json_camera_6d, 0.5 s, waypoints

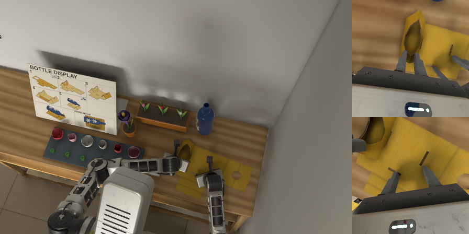R 133 256 1687, -9 -3 100, 96 -29 7, 64. L 19 195 1680, 19 3 98, 92 35 -19, 20. Camera 1673, -4 -39 -92
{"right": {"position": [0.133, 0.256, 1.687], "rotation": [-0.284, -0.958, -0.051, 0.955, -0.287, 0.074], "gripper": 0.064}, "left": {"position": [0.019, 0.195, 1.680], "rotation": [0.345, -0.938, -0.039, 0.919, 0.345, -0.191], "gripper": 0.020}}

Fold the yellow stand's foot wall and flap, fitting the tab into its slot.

{"right": {"position": [0.135, 0.259, 1.693], "rotation": [-0.284, -0.958, -0.036, 0.955, -0.286, 0.076], "gripper": 0.064}, "left": {"position": [0.020, 0.190, 1.671], "rotation": [0.341, -0.939, -0.040, 0.919, 0.342, -0.197], "gripper": 0.036}}
